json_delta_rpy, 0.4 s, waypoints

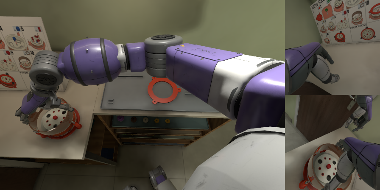R 446 167 85, 0 0 -100, 21 98 0, 96, tips 16 -26 115, 21 120 115, 4 120 116, -12 116 116. L 510 365 132, 0 0 -100, -98 -18 0, 22, tips 15 -21 124, 15 -72 125, 6 -43 74, -10 -40 66. Base. Head -29 60. Camera 130 -33 533, 44 -25 -86, -49 -87 0

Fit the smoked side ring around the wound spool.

{"right": {"position": {"x": 0.1, "y": -0.3, "z": -40.2}, "rotation": {"roll": 0.0, "pitch": -0.1, "yaw": 0.0}, "thumb": {"thumb_x": -3.0, "thumb_y": 3.0, "thumb_z": 1.0}, "index": {"index_x": -0.9, "index_y": -8.4, "index_z": 3.7}, "middle": {"middle_x": 0.6, "middle_y": -3.7, "middle_z": 1.0}, "ring": {"ring_x": 1.0, "ring_y": -6.0, "ring_z": 2.0}}, "left": {"position": {"x": 0.0, "y": 0.0, "z": 0.1}, "thumb": {"thumb_x": -0.1, "thumb_y": 0.0, "thumb_z": 0.0}, "index": {"index_x": -0.1, "index_y": 0.7, "index_z": 0.0}, "middle": {"middle_x": 0.0, "middle_y": -0.2, "middle_z": 0.3}, "ring": {"ring_x": 0.0, "ring_y": -0.1, "ring_z": -0.2}}, "base": {"forward": 0.0, "left": 0.1, "turn_left": 0.0}, "head": {"pan": 0.0, "tilt": -0.1}}
